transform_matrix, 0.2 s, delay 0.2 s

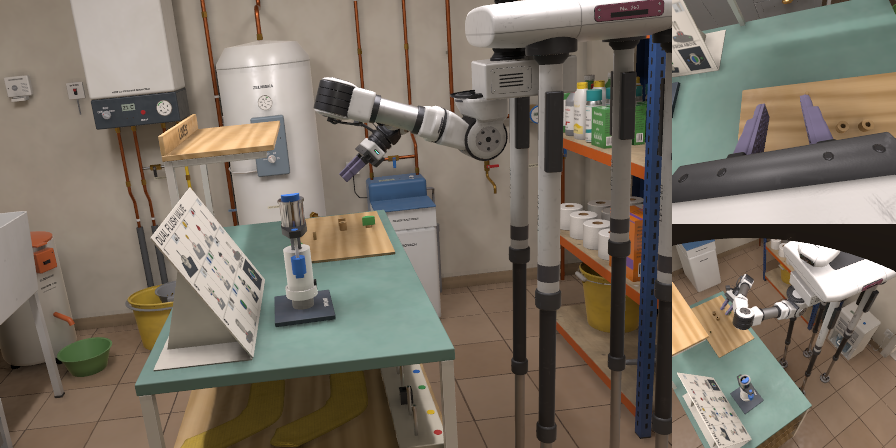R 587 -235 200, 77 17 -62, 22 -97 0, 38. Base. Camera 483 1548 572, 8 -96 -28, -99 -5 -10
matrix: 0.602 0.223 0.767 0.587 0.138 -0.975 0.175 -0.235 0.787 0.001 -0.617 0.200; gripper: 0.038
base: 0.000 0.000 0.000

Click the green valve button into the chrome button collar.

matrix: 0.606 0.149 0.781 0.541 0.087 -0.989 0.120 -0.312 0.791 -0.005 -0.612 0.139
